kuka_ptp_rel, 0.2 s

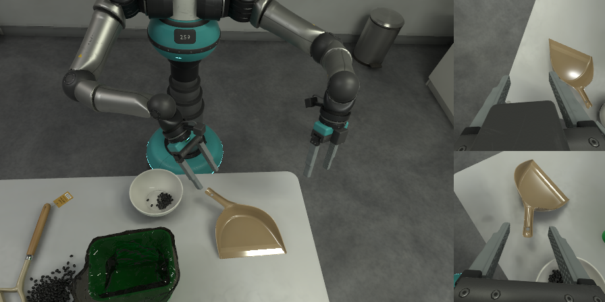R joints 60 27 -64 101 -125 66 15, 491 48 130, 41 49 -77, 77 -64 0, 62. L joints 76 54 -56 79 -107 91 -134, 531 330 215, 33 -5 -94, 42 -89 19, 62. Torso joints 181. Camera 993 -19 932, -58 13 -80, 10 99 9

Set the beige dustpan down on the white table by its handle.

END
